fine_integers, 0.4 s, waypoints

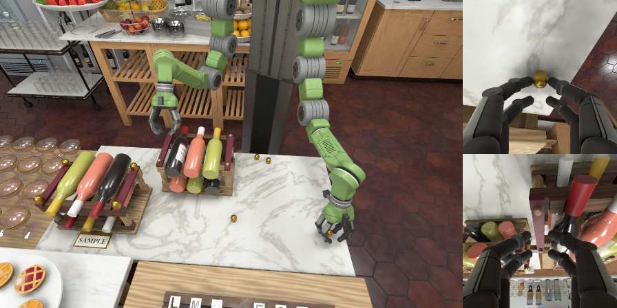R 557 -163 209, 49 22 -84, -42 91 0, 27, tips 18 -21 147, 18 21 147, -18 21 147, -18 -21 146. L 546 527 25, 23 18 -96, -61 79 0, 23, tips 18 20 145, 18 -19 145, -18 -17 144, -18 19 145. Base. Camera 1026 397 809, -60 -34 -73, -50 87 0
55667,-16293,20866,-5496,25211,1592,2678,1797,-2147,14673,1842,2131,14665,-1842,2145,14663,-1842,-2125,14649,54614,52714,2500,-9285,27036,1392,2301,1838,2005,14499,1842,-1897,14471,-1842,-1748,14447,-1842,1859,14481,0,0,0

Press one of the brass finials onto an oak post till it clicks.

55640,-16306,20877,-5491,25207,1608,2656,1799,-2141,14676,1842,2119,14670,-1842,2157,14657,-1842,-2057,14676,54593,52652,2094,-9282,27022,1393,3110,1836,2359,14732,1842,-2385,14681,-1842,-1661,14684,-1842,1778,14697,-1,-6,-4
